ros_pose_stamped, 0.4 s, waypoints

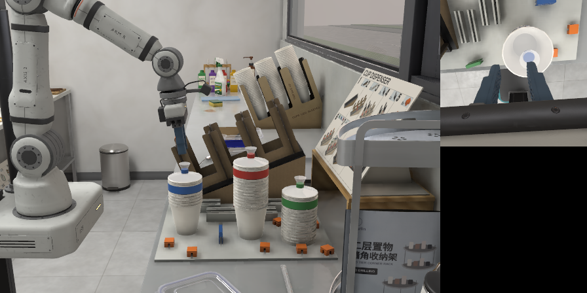R 444 4 237, 13 2 -99, 5 -100 -1, 33. Camera 602 -1214 573, -5 96 -26, 100 5 -1
pose: {position: {x: 0.4440, y: 0.0035, z: 0.2365}, orientation: {x: -0.998, y: -0.024, z: -0.065, w: 0.007}}
gripper: {position: 0.0332}

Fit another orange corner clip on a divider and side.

pose: {position: {x: 0.4663, y: -0.0961, z: 0.2246}, orientation: {x: -1.000, y: -0.020, z: -0.023, w: 0.002}}
